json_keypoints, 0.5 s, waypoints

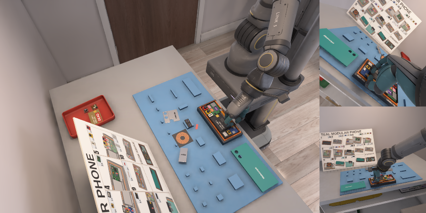R 328 265 860, 0 12 -99, 100 -2 0, 2, tips 15 28 90, 15 49 92, 6 37 55. Base. Camera 684 509 1490, -23 -54 -81, -89 45 -4
{"arm": {"points": [327.9, 250.4, 979.4, 317.0, 264.8, 860.3, 339.2, 264.5, 860.3], "thumb": [14.8, 28.3, 90.4], "index": [15.1, 49.4, 91.8], "middle": [5.5, 36.8, 54.6]}, "base": [0.0, 0.0, 0.000]}

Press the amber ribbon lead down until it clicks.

{"arm": {"points": [317.4, 222.3, 968.0, 306.1, 236.6, 848.8, 329.0, 236.5, 848.9], "thumb": [14.9, 28.2, 90.4], "index": [15.1, 49.7, 91.8], "middle": [5.5, 36.5, 61.3]}, "base": [0.1, -0.1, 0.000]}
